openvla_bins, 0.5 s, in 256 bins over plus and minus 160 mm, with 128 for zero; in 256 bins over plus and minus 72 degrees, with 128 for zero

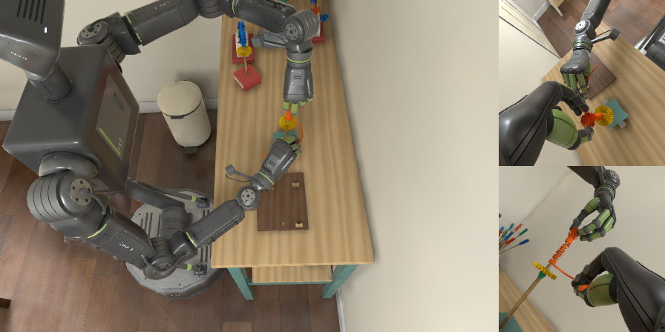R 131 -73 1040, 62 -40 68, 22 -74 -64, 0, tips 15 42 123, 23 48 125, 6 48 125, -10 43 56, -22 42 51. L 117 -190 982, 9 16 98, 5 -99 15, 26, tips 15 -27 124, 24 -67 125, 6 -68 125, -10 -41 66, -21 -39 59. Base. Camera 1056, -8 -48 -87

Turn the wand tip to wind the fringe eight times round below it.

124 122 132 128 128 128 0 128 128 128 128 128 128 128 128 128 128 128 128 128 128 128 124 125 131 126 118 110 39 128 125 128 128 132 128 128 134 128 128 129 128 128 128 128 128 128 128
